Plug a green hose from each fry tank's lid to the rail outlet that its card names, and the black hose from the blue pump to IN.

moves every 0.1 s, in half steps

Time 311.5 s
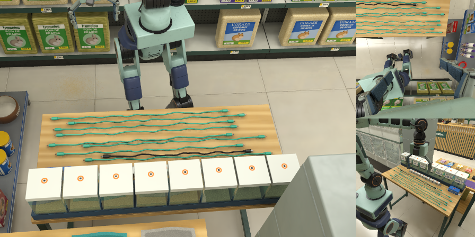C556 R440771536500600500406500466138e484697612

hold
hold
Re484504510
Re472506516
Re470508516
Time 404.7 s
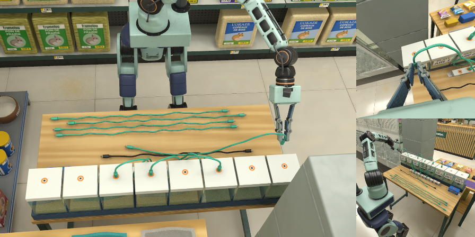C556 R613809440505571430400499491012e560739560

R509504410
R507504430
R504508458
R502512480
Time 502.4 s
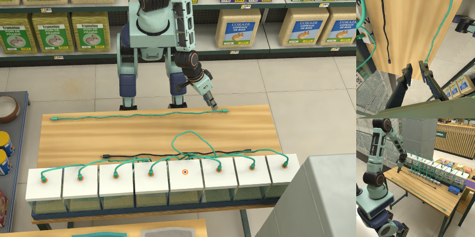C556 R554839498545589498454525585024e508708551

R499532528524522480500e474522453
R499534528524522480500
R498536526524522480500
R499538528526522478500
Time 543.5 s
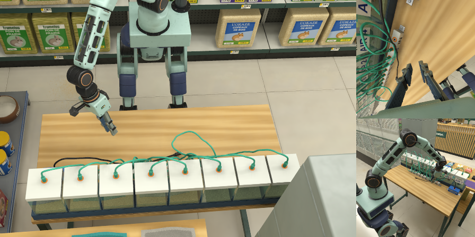C556 R455839463531595490430529565024e461722537

R570512499526520482500
R569514496526520482500
R569516494526520480500
R573520493524520480500
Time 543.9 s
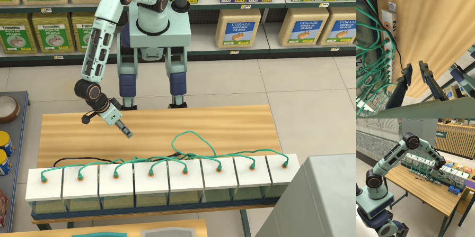C556 R471842463543590503445523580024e464728529

R575522489524520482500
R578526487526520482500
R578528485526520480500
R578530483524522480500
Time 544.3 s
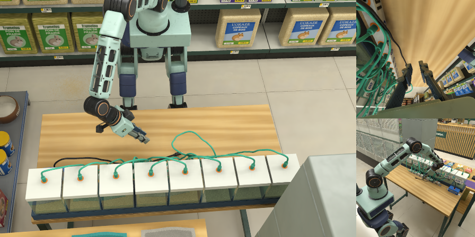C556 R487847460556582513461513591024e466738520

R574528483522520482500
R566524486520518484500
R551520489517514488500
R533512493511510493500
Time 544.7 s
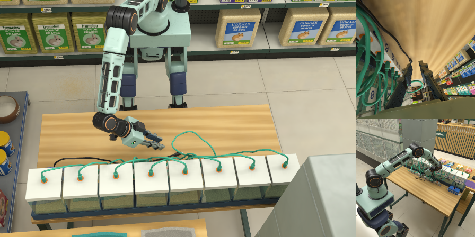C556 R501852457567573517474502596024e467749514

R518508496504506496500
R508504497
R504502498500500498500
hold
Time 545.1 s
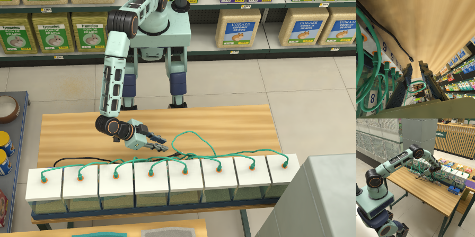C556 R504853456569571517476500597024e468751513

hold
R512510499500506500500
R528520497500510500500
R545532496500512500500
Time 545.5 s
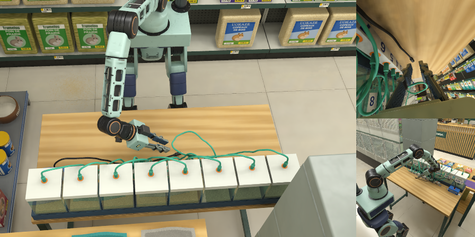C556 R507856456569571514480500598024e468751513

R553538497500514500503
R546540498500514500500
R534538497500512500500
R518532498500508500500
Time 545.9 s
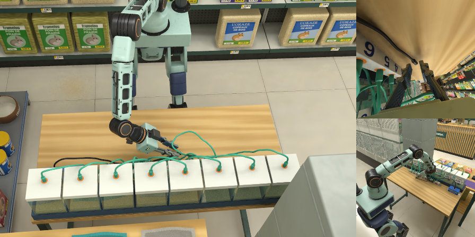C556 R517864455571570508489500599027e471753511

R506524499
hold
R500506500500500500490
R500506500500500502490
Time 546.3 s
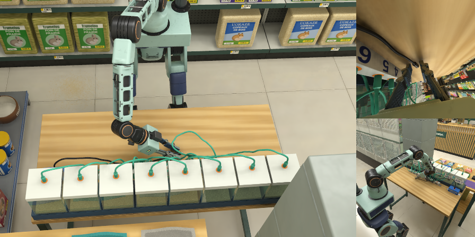C556 R518866455571570506491500600026e471754511

R500506500500500502490
R500506500500500500482
hold
hold
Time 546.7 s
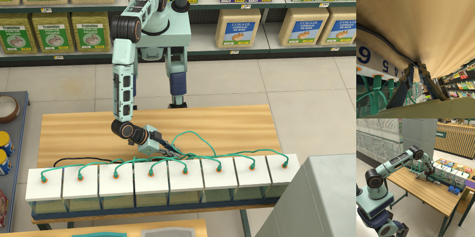C556 R518867455571570506491500600014e470754511

hold
hold
hold
hold
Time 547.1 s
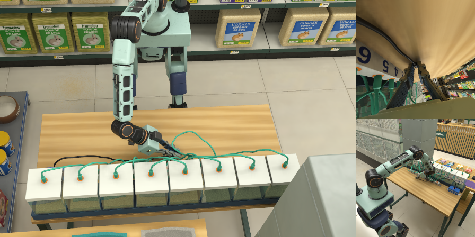C556 R518867455571570506491500600012e470754511

R487492511495494506500
R474478520491490509500
R461458528485486515500
R453454530480480518500
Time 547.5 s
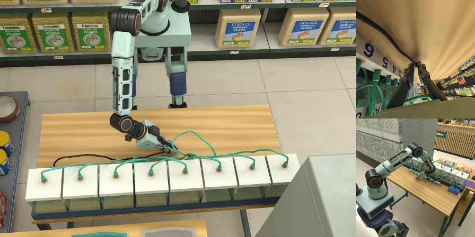C556 R513862458566575505485506599012e470746515

R454462520476478520500
R459474508476476520500
R464480503476476520500
R468482501478478520500
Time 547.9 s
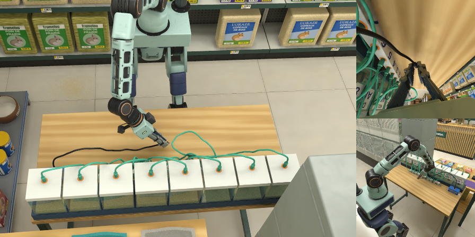C556 R504856461554584501466520592012e472734522

R468482501478478522500
R466480501476476522500
R466480501476478520500
R466482501476478520500
